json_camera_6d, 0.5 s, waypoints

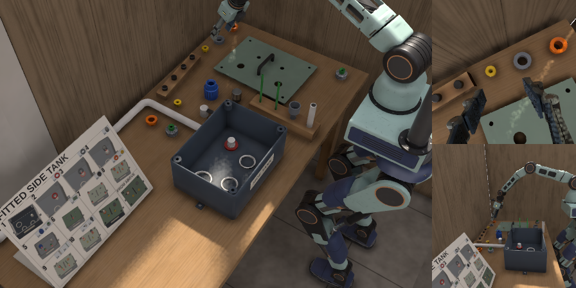R 22 -441 1899, -27 35 90, 72 -54 43, 68. Base. Camera 1324, -1 -63 -78
{"arm": {"position": [0.022, -0.441, 1.899], "rotation": [-0.640, -0.761, 0.107, 0.719, -0.544, 0.432], "gripper": 0.068}, "base": [0.000, 0.000, 0.000]}

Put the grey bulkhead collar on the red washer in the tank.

{"arm": {"position": [0.017, -0.472, 1.999], "rotation": [-0.554, -0.830, 0.061, 0.781, -0.493, 0.384], "gripper": 0.068}, "base": [0.000, 0.000, 0.000]}
